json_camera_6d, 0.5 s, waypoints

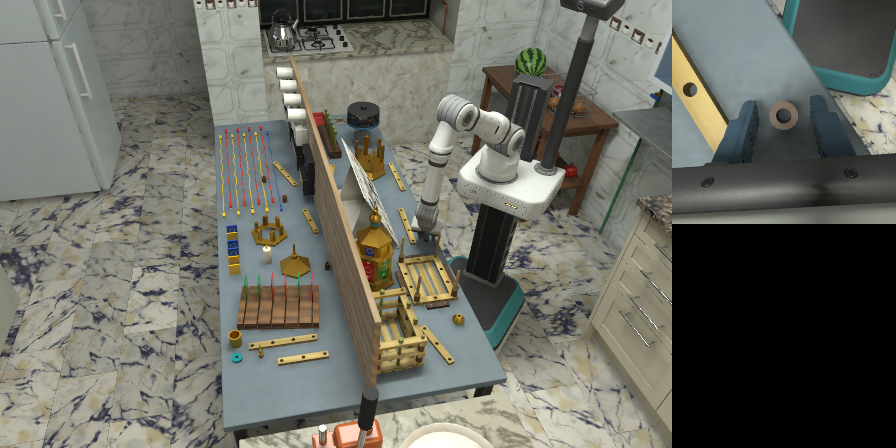R 358 49 2046, 15 41 90, 95 20 -25, 42. Base. Camera 1369, 0 -77 -64
{"arm": {"position": [0.358, 0.049, 2.046], "rotation": [0.285, -0.891, 0.355, 0.947, 0.203, -0.250], "gripper": 0.042}, "base": [0.000, 0.000, 0.000]}

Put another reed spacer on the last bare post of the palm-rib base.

{"arm": {"position": [0.357, 0.048, 2.046], "rotation": [0.284, -0.891, 0.354, 0.947, 0.203, -0.249], "gripper": 0.012}, "base": [-0.001, 0.000, -0.001]}
